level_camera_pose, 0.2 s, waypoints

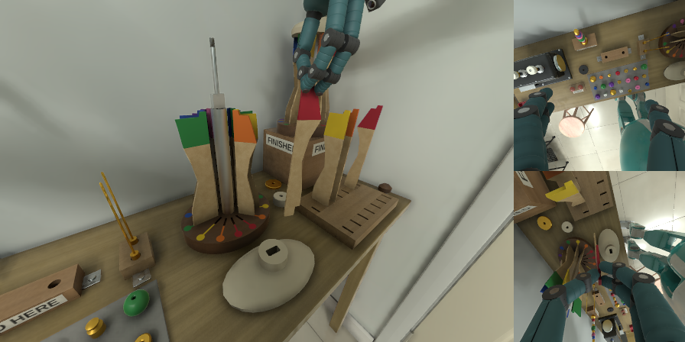R 77 -2 273, -15 98 -12, 34 -7 -94, 0, tips 0 -8 145, 12 8 146, -12 7 146. L -380 -73 24, 0 100 1, 95 0 33, 126, tips 0 75 145, 12 -74 147, -12 -74 147. Base. Head -19 27. Camera 1054, 0 45 89, 100 0 0
R519499318485598488534493406000t500500500i500500500m500500500 L405482256500600501595500533126t500500500i500500500m500500500 B500500500 E500500

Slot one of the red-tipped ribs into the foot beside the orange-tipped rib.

R514499318482598492511494401000t500520488i500484492m500484492 E500499
